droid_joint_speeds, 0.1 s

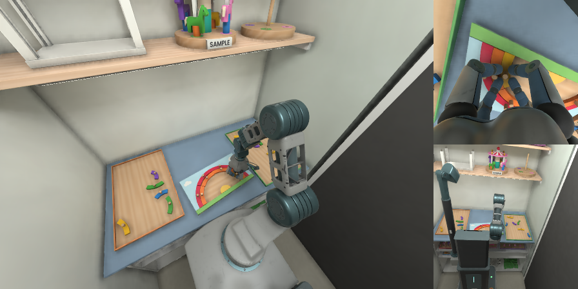R joints 86 -82 26 129 -1 25 -81, 377 -184 38, 1 1 -100, 22 97 1, 24, tips 0 -22 157, 20 0 157, 0 21 157, -21 0 157. Torso joints 572. Base. Camera 12 128 785, 62 -30 -73, -44 -90 0

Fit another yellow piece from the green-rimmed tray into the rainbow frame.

[0.00, 0.00, -0.04, 0.01, 0.00, 0.03, 0.00, 0.85, 0.000, 0.000, 0.000, 0.000, 0.000, 0.000, 0.000, 0.000, 0.000, 0.000, 0.000, 0.000, 0.000, 0.000, 0.000, 0.00]
